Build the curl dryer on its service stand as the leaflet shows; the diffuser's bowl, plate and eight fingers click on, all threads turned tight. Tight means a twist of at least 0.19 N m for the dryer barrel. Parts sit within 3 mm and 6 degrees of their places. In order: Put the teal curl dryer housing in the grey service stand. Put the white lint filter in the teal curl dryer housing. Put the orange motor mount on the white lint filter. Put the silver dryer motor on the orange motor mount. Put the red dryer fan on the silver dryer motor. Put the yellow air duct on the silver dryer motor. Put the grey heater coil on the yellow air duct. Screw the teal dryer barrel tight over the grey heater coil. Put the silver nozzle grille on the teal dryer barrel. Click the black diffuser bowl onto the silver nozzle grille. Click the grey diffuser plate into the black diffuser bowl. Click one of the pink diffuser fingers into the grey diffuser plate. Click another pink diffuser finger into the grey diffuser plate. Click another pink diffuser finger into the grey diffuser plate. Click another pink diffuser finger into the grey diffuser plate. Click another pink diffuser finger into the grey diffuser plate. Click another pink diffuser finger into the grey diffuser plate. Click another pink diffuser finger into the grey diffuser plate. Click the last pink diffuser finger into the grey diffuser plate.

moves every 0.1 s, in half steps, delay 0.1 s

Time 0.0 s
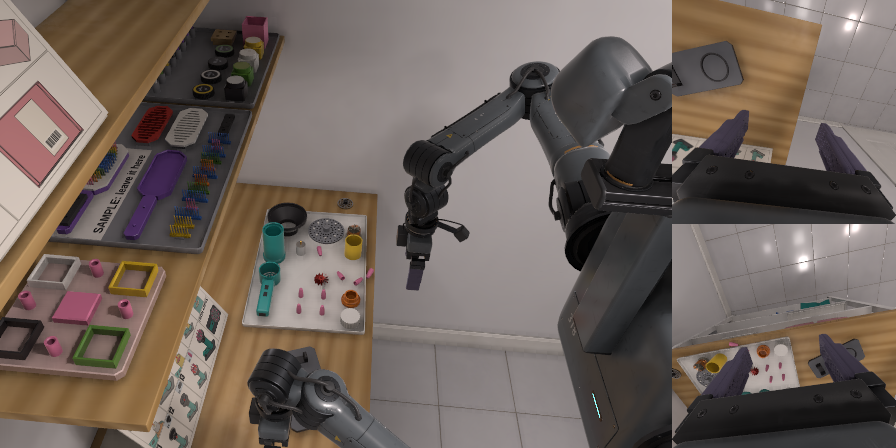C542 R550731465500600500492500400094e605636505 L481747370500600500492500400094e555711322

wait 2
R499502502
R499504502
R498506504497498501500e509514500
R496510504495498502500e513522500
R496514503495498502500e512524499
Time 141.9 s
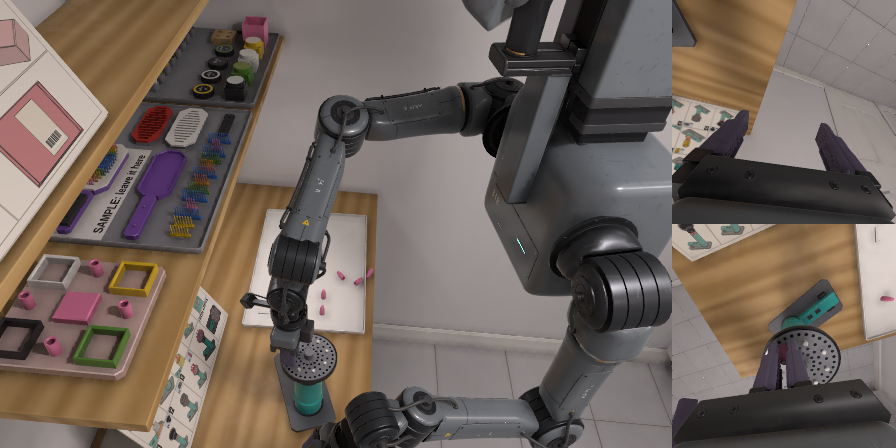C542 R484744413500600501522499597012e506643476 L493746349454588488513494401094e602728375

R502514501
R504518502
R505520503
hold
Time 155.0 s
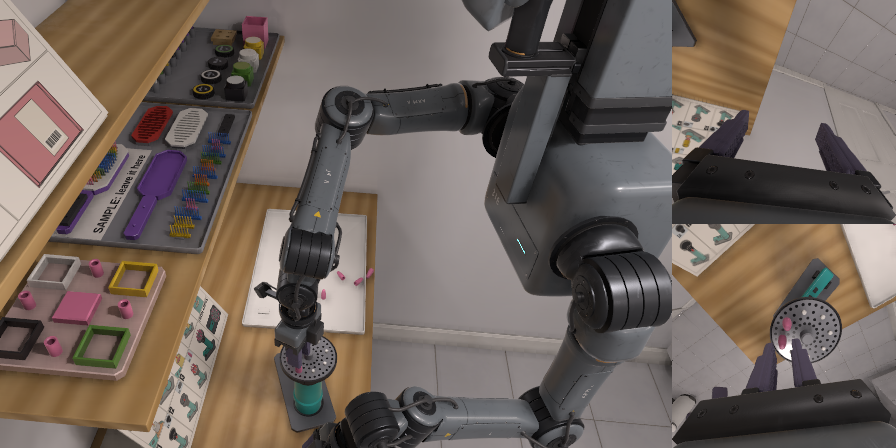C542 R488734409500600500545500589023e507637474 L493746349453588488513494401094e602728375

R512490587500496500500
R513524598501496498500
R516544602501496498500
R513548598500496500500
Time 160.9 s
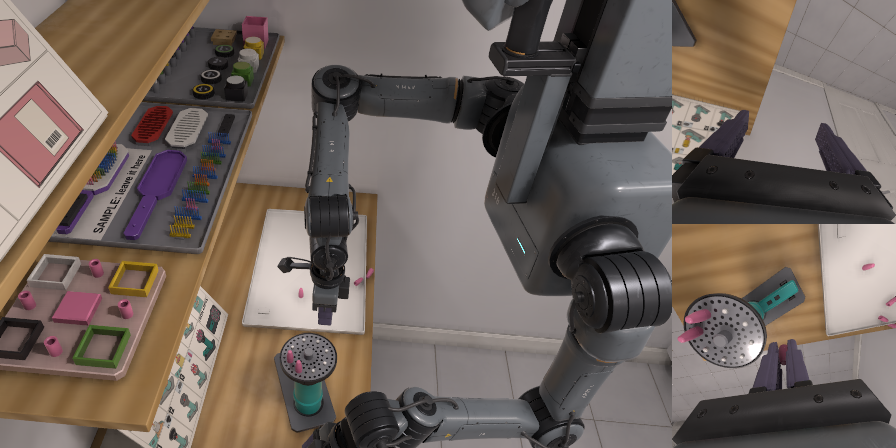C542 R501739433500600501507499600012e503641503 L493746349454588488513494401094e602728375

R500486402498488499500
R501510418498490499500
R502524443500492500500
R500528473
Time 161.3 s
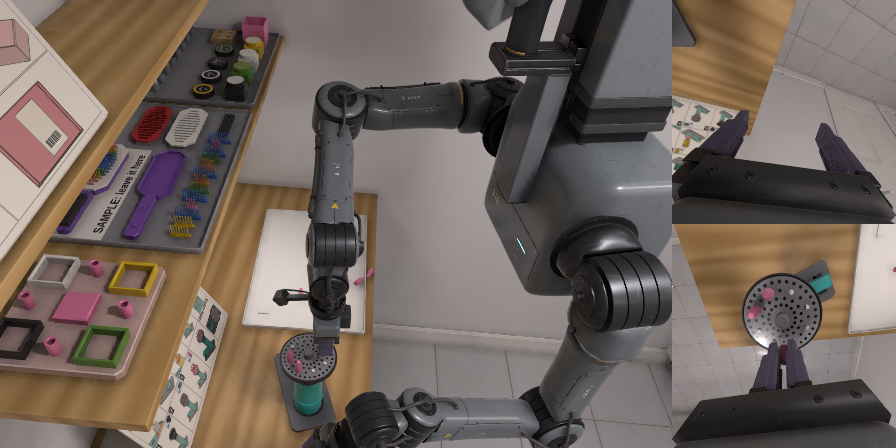C542 R502738414501600501498499600012e504639482 L493746349454588488513494401094e602728375

R499520493
R498508499
hold
hold
hold
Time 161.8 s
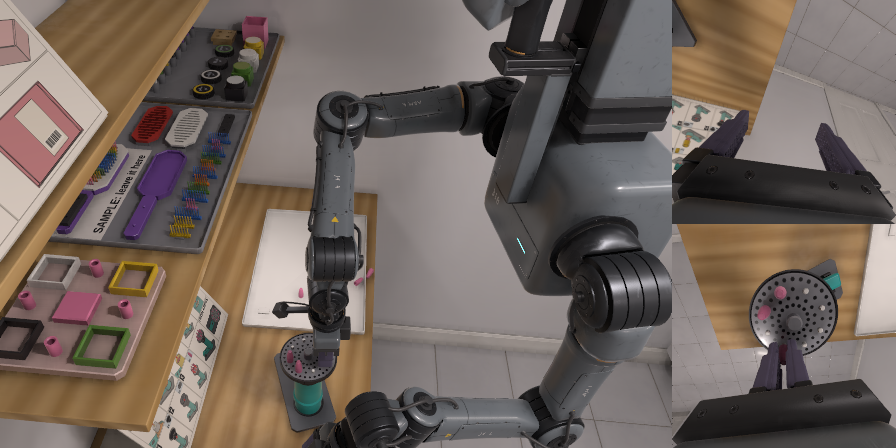C542 R501741411501600501498499600012e505642478 L493746349453588488513494401094e602728375

hold
R500508500
R500514500
R501516498
R500516500499500502500
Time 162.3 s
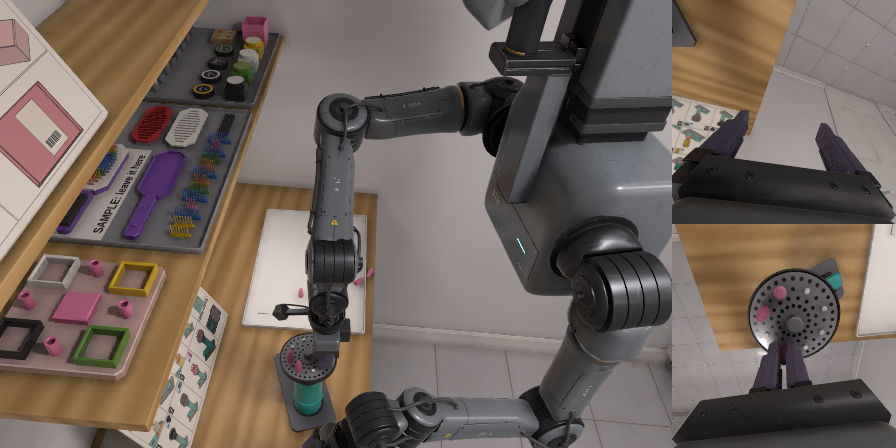C542 R501743411501600501498499600012e505643478 L493746349454588488513494401094e602728375

R499514502
R501516503
R501520503
R501522503
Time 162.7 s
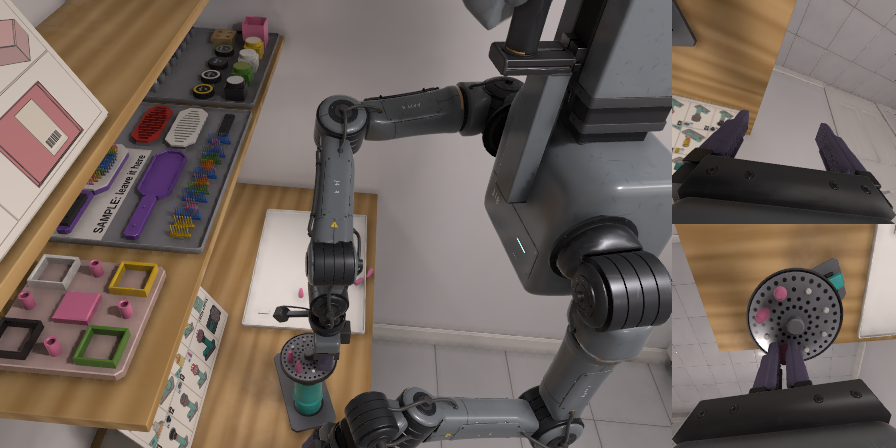C542 R501744411500600500498500600012e505644478 L493746349453588488513494401094e602728375

hold
hold
R501512503
R501504503
R502498501
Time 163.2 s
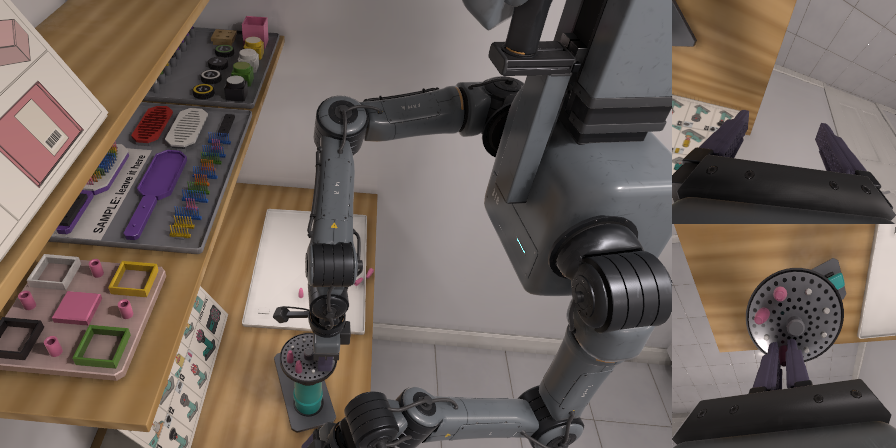C542 R501745411500600500498500600012e505645477 L493746349453588488513494401094e602728375

R502492501
R500490500
hold
hold
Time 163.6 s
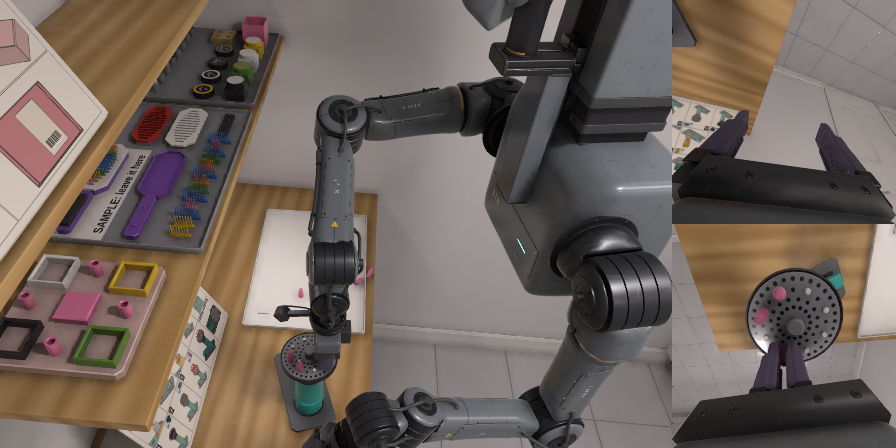C542 R502744412500600500498500600012e505644478 L493746349454588489513494401094e602728375

hold
hold
R498502499500500500511
R500506500
hold
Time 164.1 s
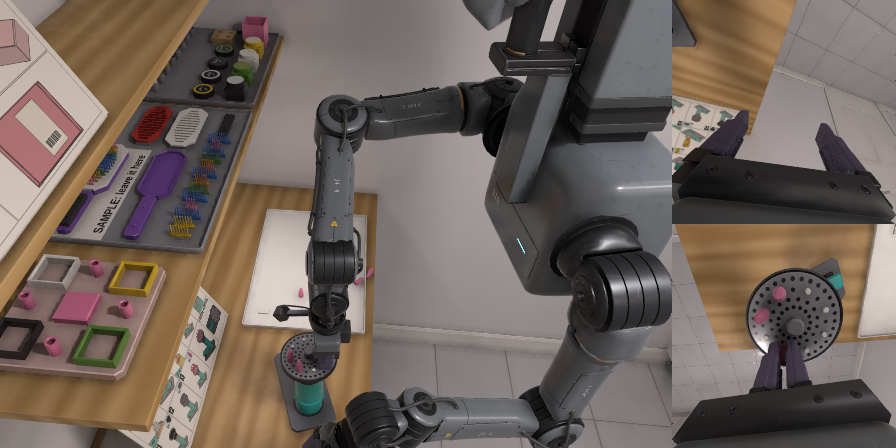C542 R501744412500600500498500600012e505644478 L493746349453588488513494401094e602728375

R500502500
hold
R500500500
R500486500
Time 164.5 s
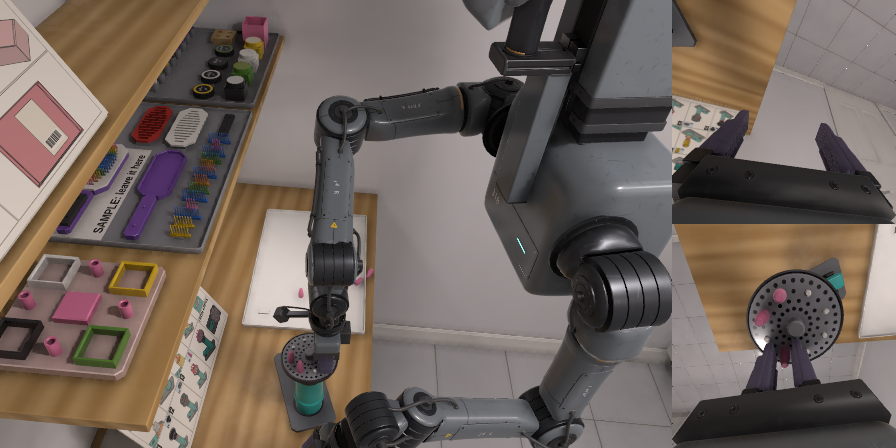C542 R502745411500600500498500600023e505645478 L493746349453588488513494401094e602728375

R500472500
R498452504e497462510
R498440513e499440515
R490460547e496448538
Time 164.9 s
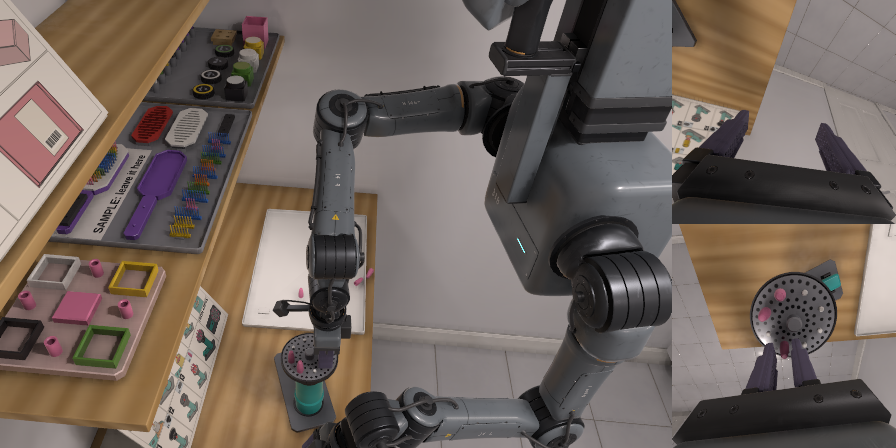C542 R502739412500600500498500600023e505640479 L493746349453588488513494401094e602728375

R485492584e491474572
R482518603
R480536606500498500500
R480546606
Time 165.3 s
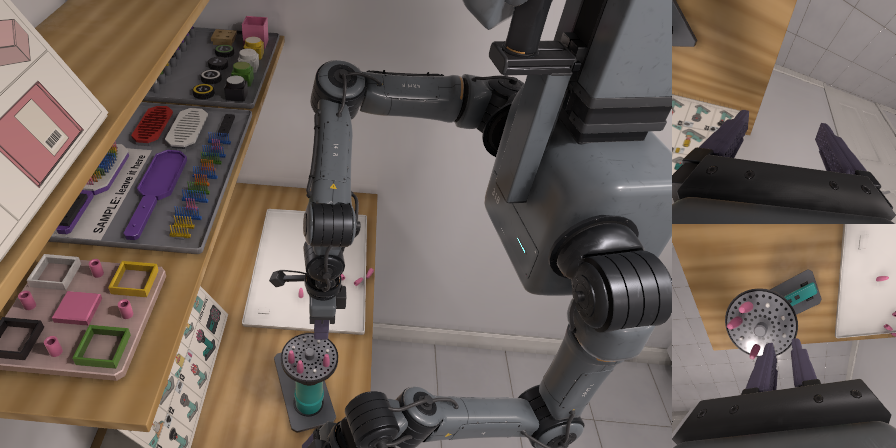C542 R498735427500600500498500600023e503633493 L493746349453588489513494401094e602728375

R480544606
R480544606
R480544606
R480548602
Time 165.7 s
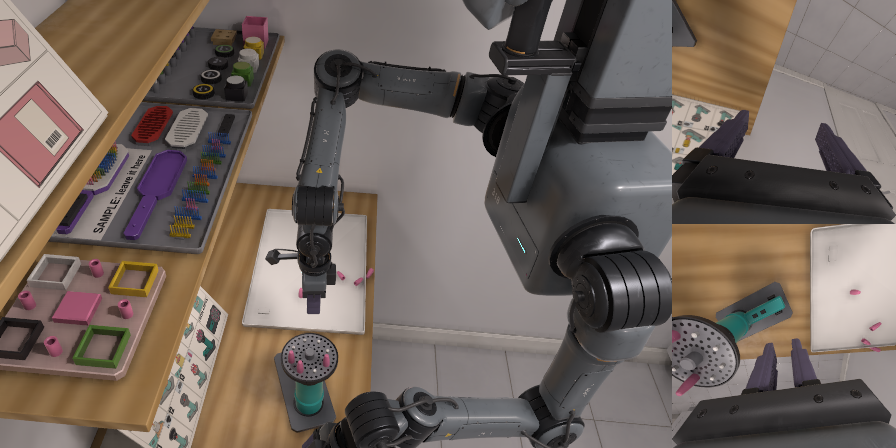C542 R494745451500600500497500600023e504638513 L493746349453588489513494401094e602728375

R481554600
R481562596
R481568591e527548563
R485576584e529564557
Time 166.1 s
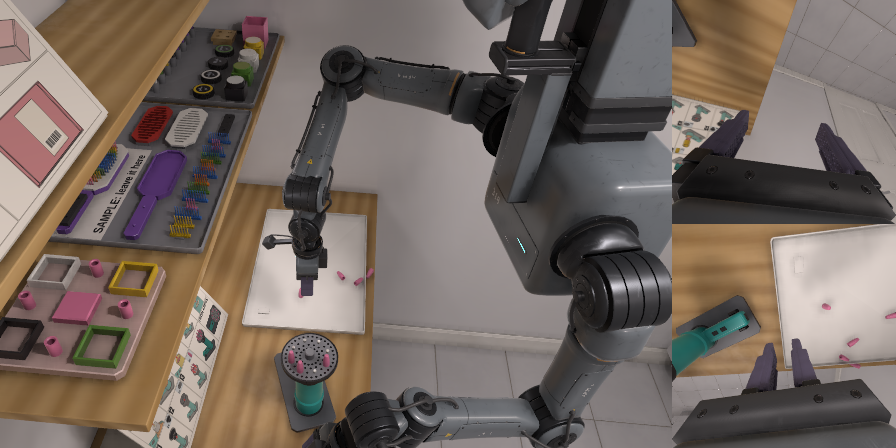C542 R490757473500600500497500600023e509643529 L493746349453588489513494401094e602728375

R487582580
R486580569e523554530
R487568558e521548521
R493550541e515534514
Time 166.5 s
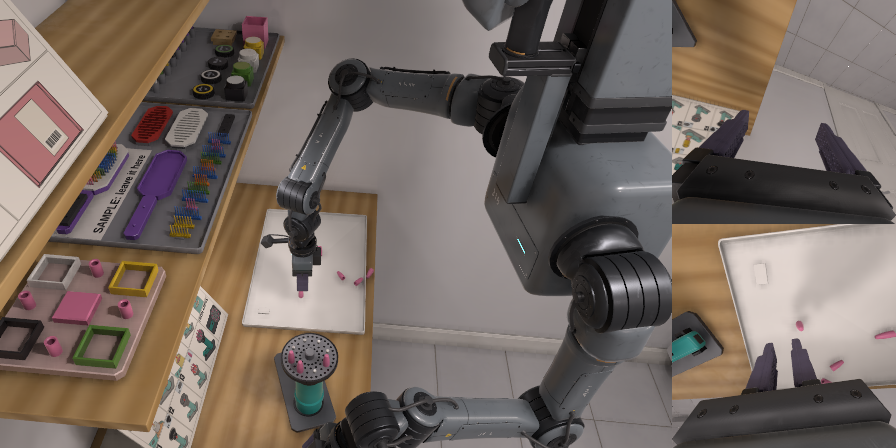C542 R486775491500600500497500600023e514656539 L493746349453588489513494401094e602728375

R496530525
R496514512
hold
R500500500
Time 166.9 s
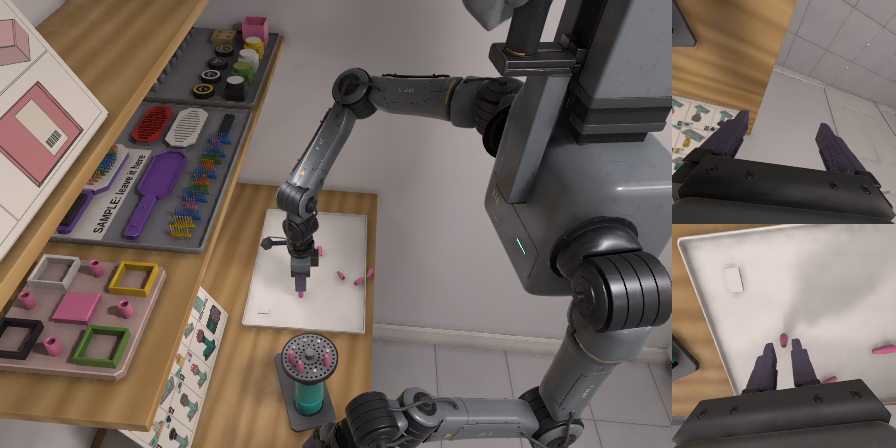C542 R485782497500600500497500600023e516661541 L493746349454588488513494401094e602728375

hold
hold
R501510498500498500500
R503522499
R503534499
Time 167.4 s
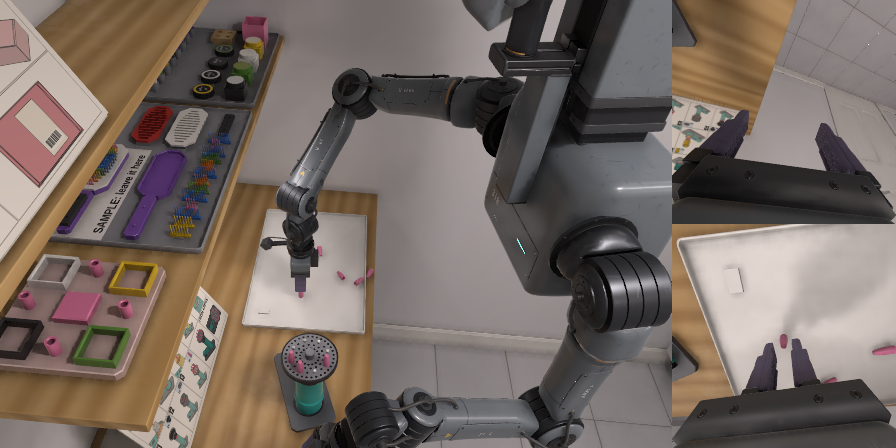C542 R485783497500600500496500600023e516662540 L493746349453588488513494401094e602728375

R500538500
R500534500
R500526500
hold
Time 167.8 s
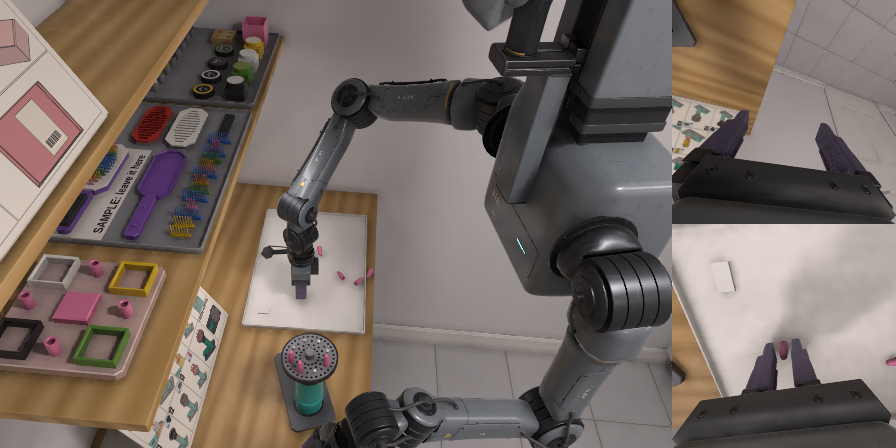C542 R485791497500600500496500600023e516667537 L493746349454588488513494401094e602728375

hold
R500500500
hold
hold
hold
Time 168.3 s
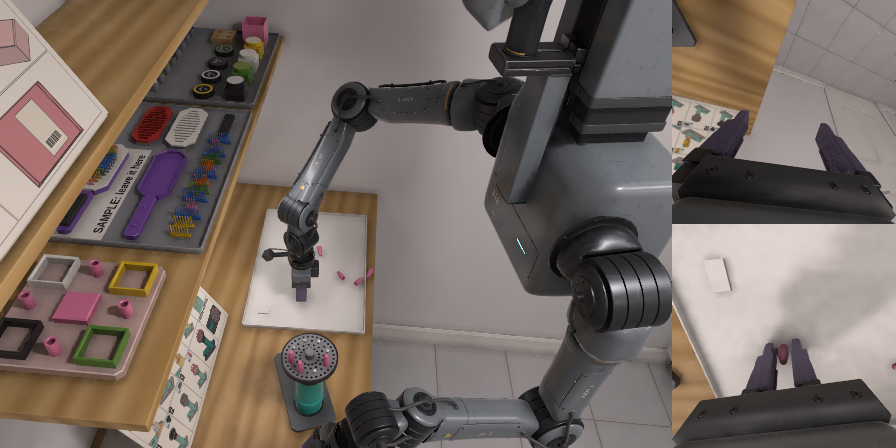C542 R485793497500600500496500600023e516668537 L493746349454588488513494401094e602728375

R498500499500500500477
hold
hold
hold
hold
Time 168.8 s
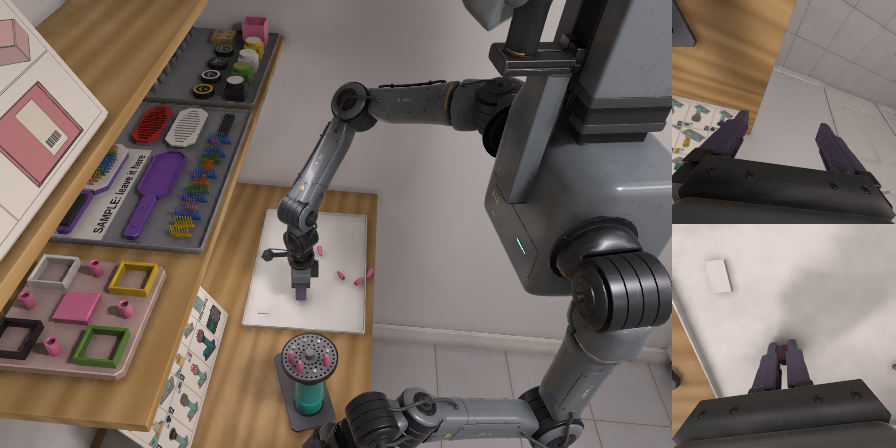C542 R485793497500600500496500600013e516668537 L493746349453588488513494401094e602728375

hold
R500492500
R500480500
R501458498
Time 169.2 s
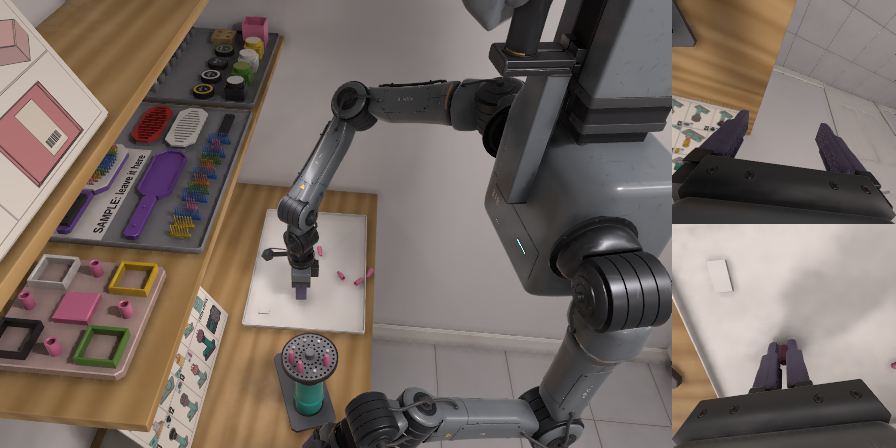C542 R485791497500600500496500600013e516667537 L493746349454588488513494401094e602728375

R502432496
R501414485
R502404465500498500500e495446511
R507410441501496498500e484452487
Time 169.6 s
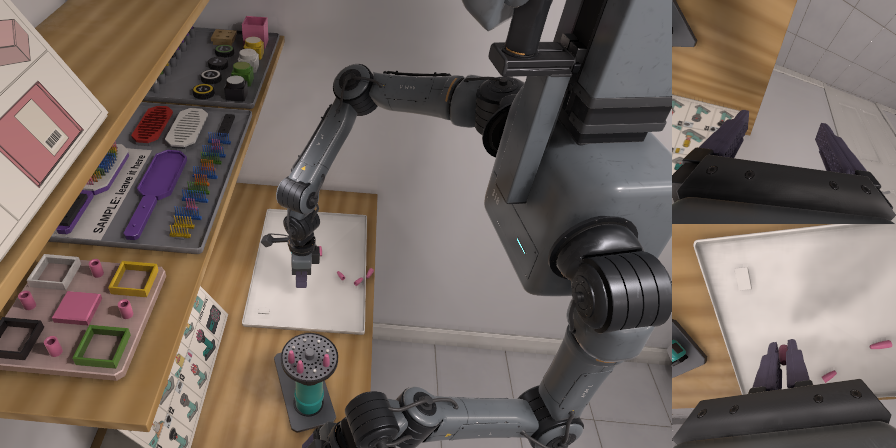C542 R486775494499600500496500600013e517660542 L493746349453588489513494401094e602728375

R510424422501496498500e476464468
R511436407501494498500e471474452
R512444401501494498500e468478439
R511448398500494500500e468480430
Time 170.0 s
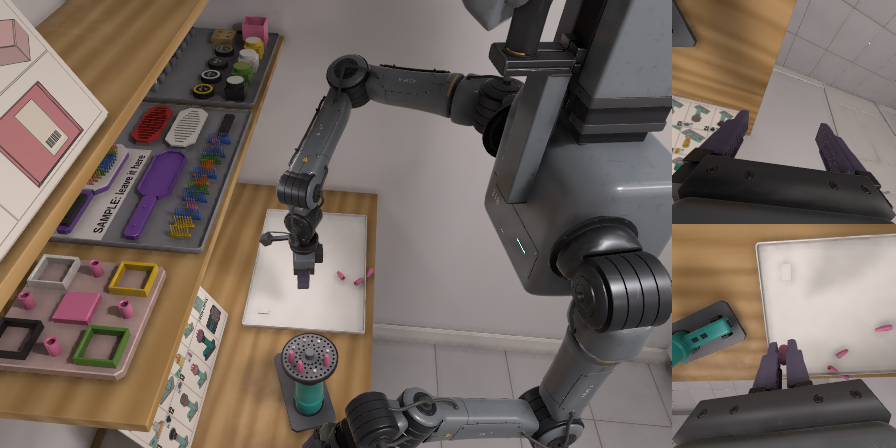C542 R488759477500600500492500600013e512651536 L493746349454588488513494401094e602728375

R511450398500494500500e471484428
R513450399500494500500e475484425
R513450399500494500500e478478419
R511450398500494500500
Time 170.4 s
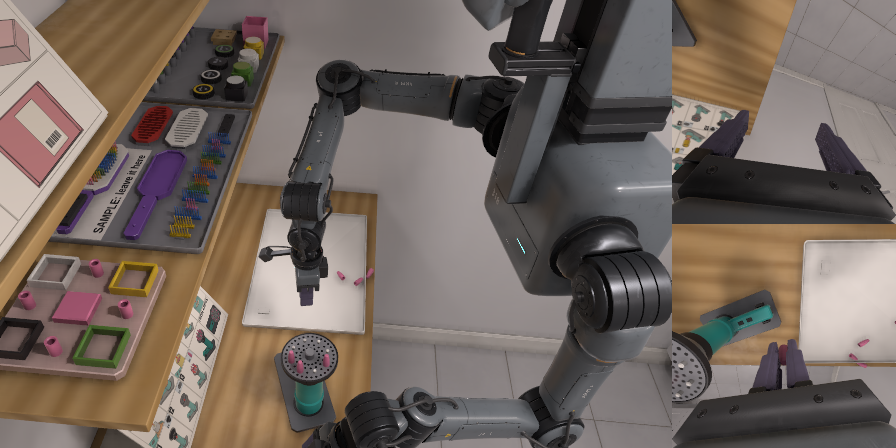C542 R491748454500600500487500599013e506647520 L493746349453588488513494401094e602728375

R511450398501494498500e487466411 Le501500503
R511448398500492500500e493454407
R510448400500492500500e500450406
R513456399498494499500e508452403
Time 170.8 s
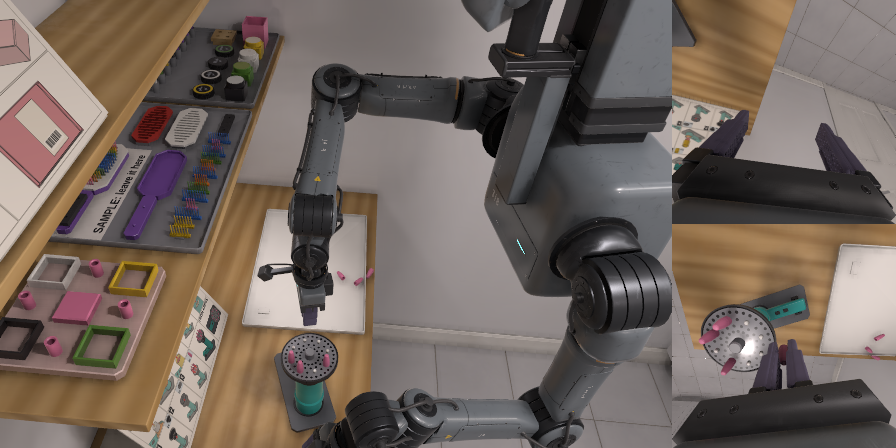C542 R493736431499600501482499598013e503639500 L493746349454588488513494401094e602728375

R512468392498494499500e514468400
R511500407500494500500
R509538433
R505554462500498500500
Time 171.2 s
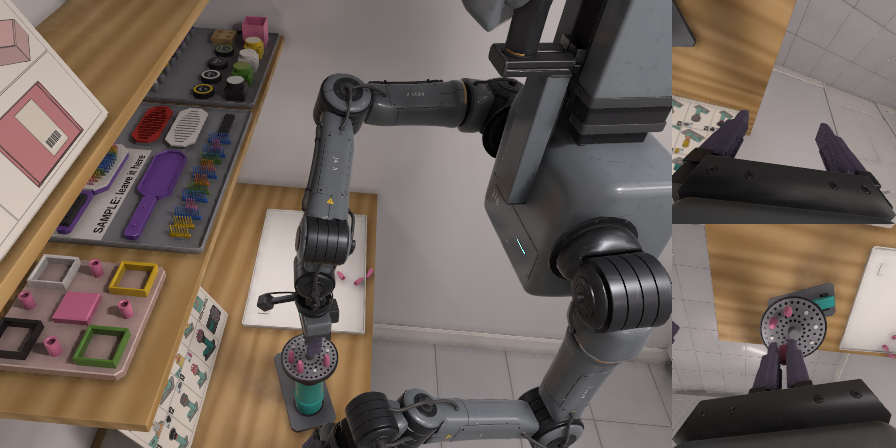C542 R495733410500600500478500598013e506633479 L493746349454588488513494401094e602728375

R502546483
R498526495
R499512502499500502500
hold
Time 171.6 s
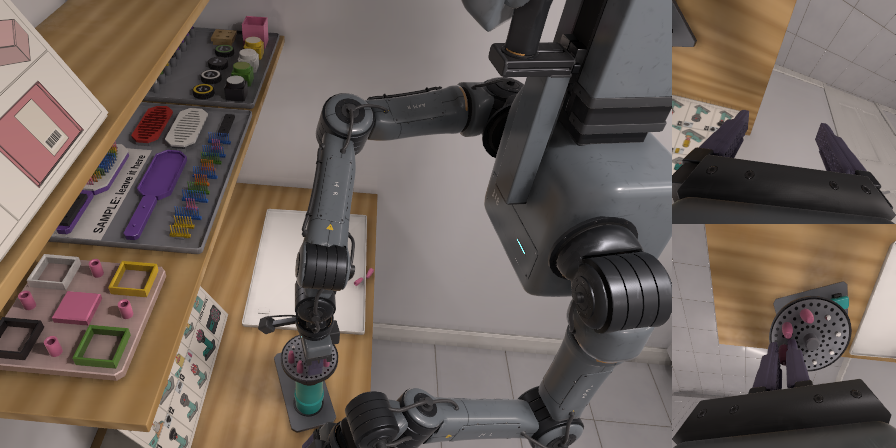C542 R496741407500600501477500597013e507640472 L493746349454588488513494401094e602728375

hold
hold
hold
R500486500
R502478501
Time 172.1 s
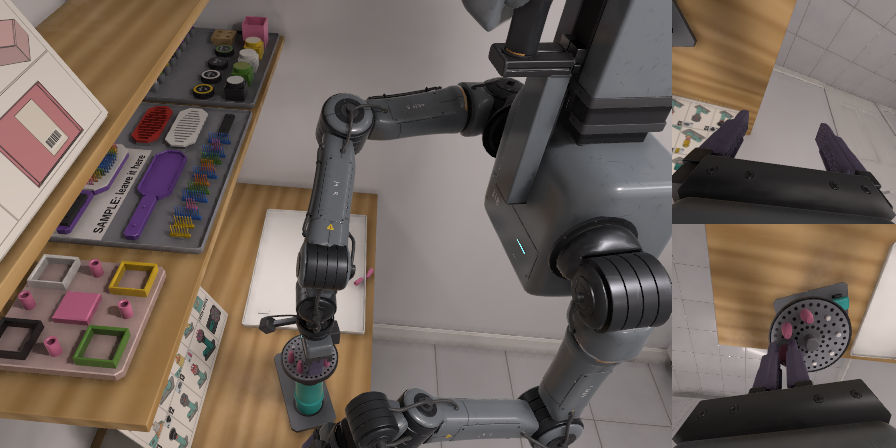C542 R496741407500600500477500597013e507640472 L493746349454588488513494401094e602728375

R502494501
R504518502
R504518500
hold
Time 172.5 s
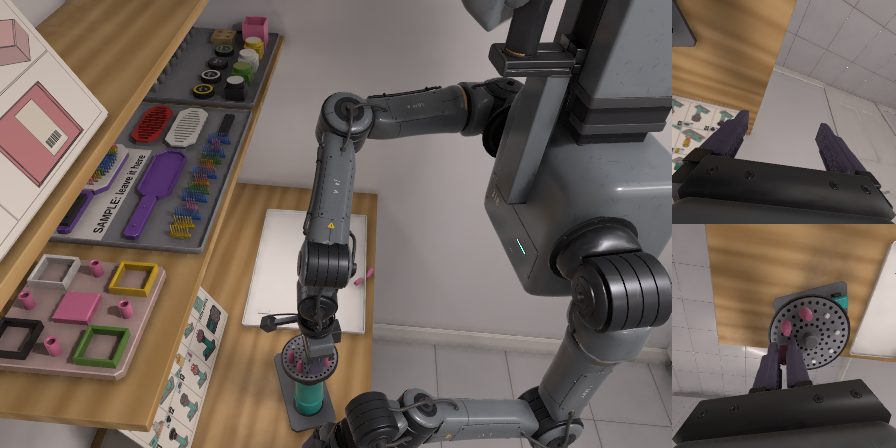C542 R497741407500600500477500597013e507640473 L493746349454588488513494401094e602728375

hold
hold
hold
R500508500501500498500
R498516499
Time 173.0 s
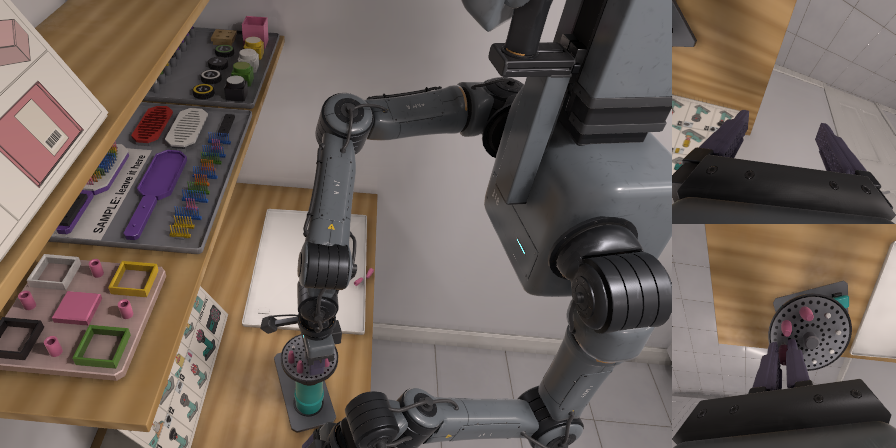C542 R496741407500600500477500597013e507640473 L493746349453588488513494401094e602728375

R501518498
R501516498
R500514500
R501516503
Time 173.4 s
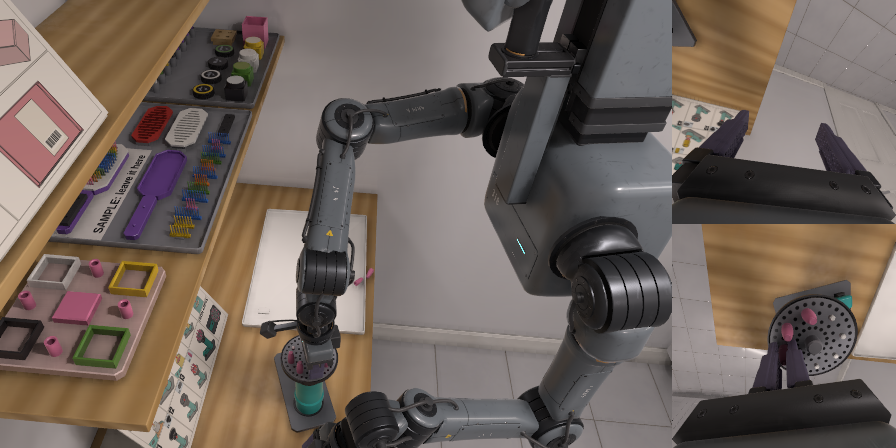C542 R496744406500600500477500597013e507642471 L493746349453588488513494401094e602728375

R502522505
R502524505
hold
hold
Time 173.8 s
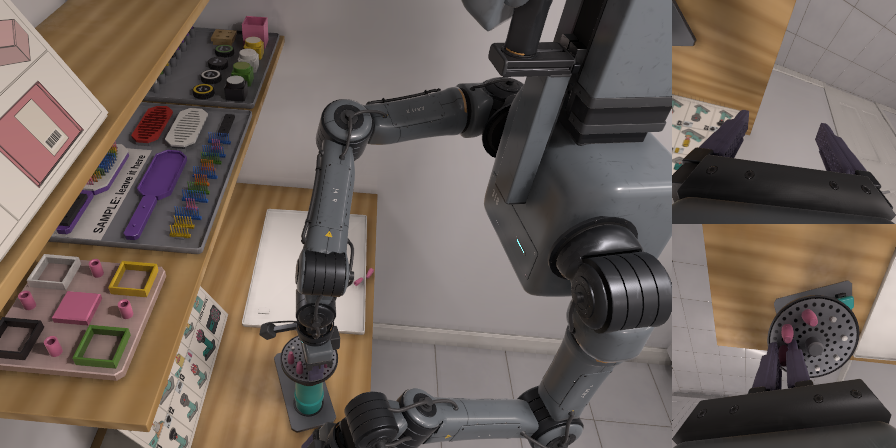C542 R496745406500600500477500597013e507643471 L493746349453588488513494401094e602728375

R502516505
R503510504
R503506504
R501500503
R500494500
R500490500
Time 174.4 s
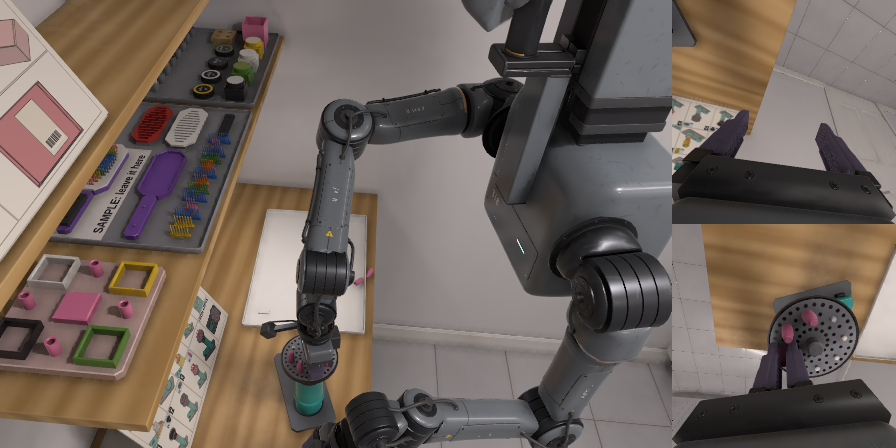C542 R496745407500600500477500597013e507643472 L493746349453588488513494401094e602728375

hold
hold
hold
hold
hold
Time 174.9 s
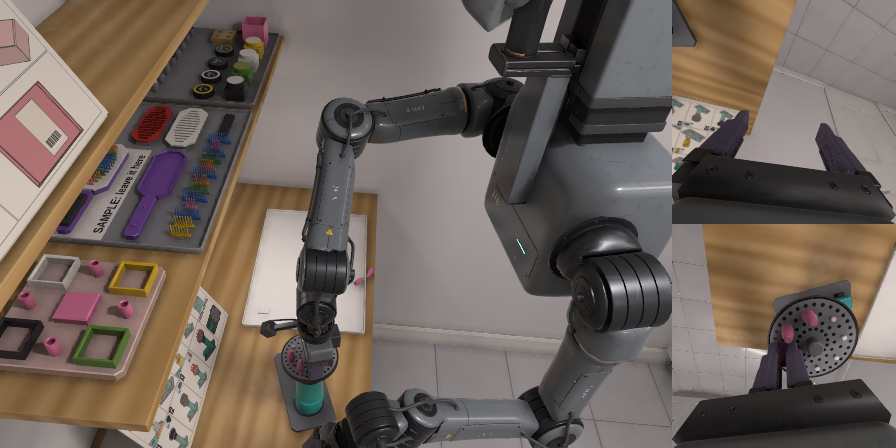C542 R496744407500600500477500597013e507642472 L493746349453588488513494401094e602728375

R500502500500500500510
R500506500
hold
R500500500
hold
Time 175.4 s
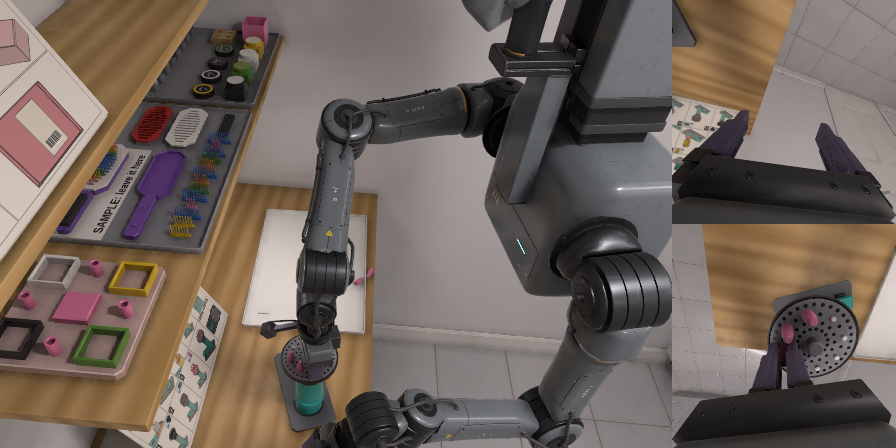C542 R496745407500600500477500597020e507643472 L493746349454588488513494401094e602728375

R500500500
R500488500
R500472500
R501450503
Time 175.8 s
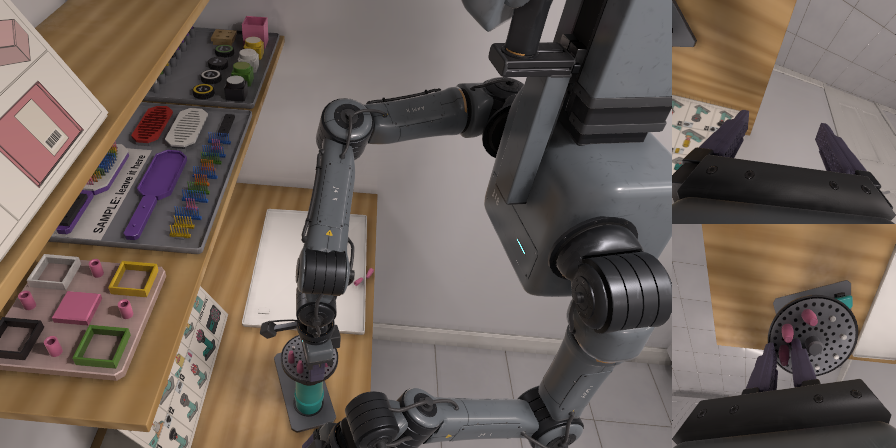C542 R496744407500600500477500597023e507642472 L493746349454588488513494401094e602728375

R502438510501504498500
R504444540499516497500
R511464572498528499500e484476581
R513502594498534499500e484496599
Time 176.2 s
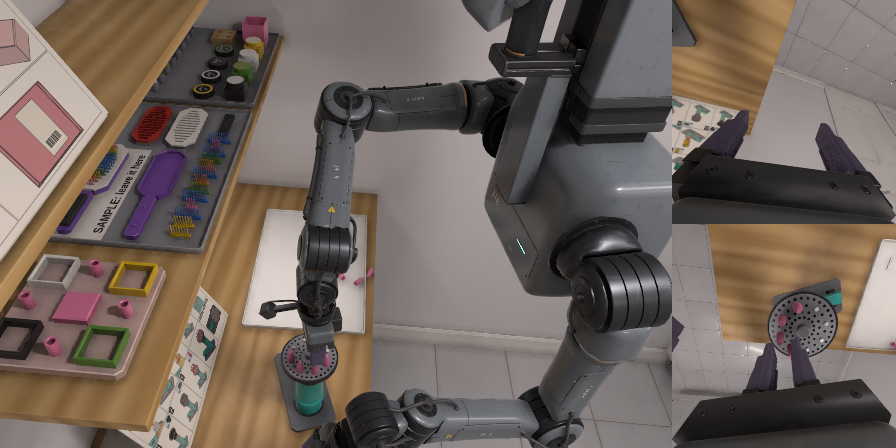C542 R497732410501600500482500598023e505636478 L493746349453588488513494401094e602728375

R515534599497536496500
R518550603497538496500
R515552604497538496500
R516554602497538496500
